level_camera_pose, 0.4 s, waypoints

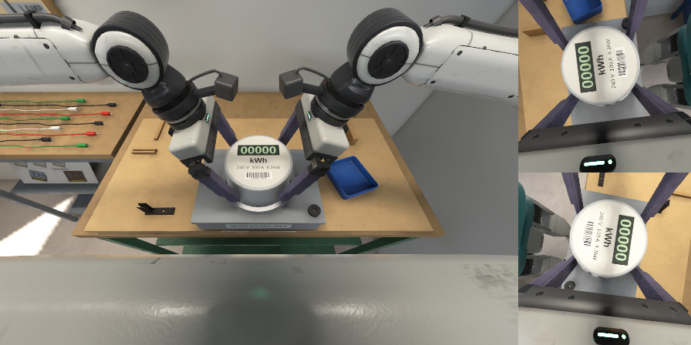R 53 334 225, -33 94 -1, -2 0 100, 128. L -56 336 223, 32 95 1, 2 0 -100, 128. Base. Head 0 57. Camera 476, 0 84 54, 100 0 0
R513583306467594499498500600128 L486584306532595501502500400128 B500500500 E500500

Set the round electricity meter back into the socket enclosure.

R515583306468595500499500600128 L485584305532595501501500400128 E500499
